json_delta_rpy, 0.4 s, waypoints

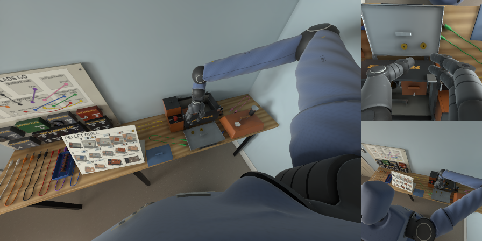R 642 -259 149, 0 0 -100, -2 100 0, 34, tips 0 -28 176, 15 28 178, -15 28 178. Base. Head -14 52. Camera 129 -26 852, 60 -15 -79, -25 -97 0

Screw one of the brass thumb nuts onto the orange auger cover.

{"arm": {"position": {"x": -11.7, "y": 3.7, "z": -105.5}, "rotation": {"roll": 0.1, "pitch": 0.1, "yaw": 2.0}, "thumb": {"thumb_x": 0.0, "thumb_y": -0.2, "thumb_z": -0.1}, "index": {"index_x": 0.0, "index_y": -0.1, "index_z": 0.1}, "middle": {"middle_x": 0.0, "middle_y": 0.1, "middle_z": -0.1}}}
